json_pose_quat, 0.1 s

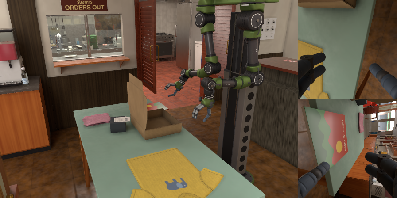R 283 -441 124, 93 -4 -38, 38 -1 93, 58, tips 0 -38 145, 12 37 146, -12 37 146. L 391 186 144, 50 0 -87, -87 0 -50, 73, tips 0 46 145, 12 -44 147, -12 -44 147. Base. Camera 1280 1351 805, -39 -86 -34, -91 42 -2
{"right": {"position": [0.283, -0.441, 0.124], "rotation": [0.402, 0.598, 0.575, 0.386], "gripper": 0.058, "thumb": [0.000, -0.038, 0.145], "index": [0.012, 0.037, 0.146], "middle": [-0.012, 0.037, 0.146]}, "left": {"position": [0.391, 0.186, 0.144], "rotation": [0.181, -0.683, 0.684, -0.183], "gripper": 0.073, "thumb": [0.000, 0.046, 0.145], "index": [0.012, -0.044, 0.147], "middle": [-0.012, -0.044, 0.147]}, "base": [0.000, 0.000, 0.000]}

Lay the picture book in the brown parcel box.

{"right": {"position": [0.281, -0.439, 0.123], "rotation": [0.405, 0.597, 0.575, 0.387], "gripper": 0.059, "thumb": [0.000, -0.038, 0.146], "index": [0.012, 0.038, 0.146]}, "left": {"position": [0.389, 0.188, 0.144], "rotation": [0.181, -0.683, 0.683, -0.184]}}
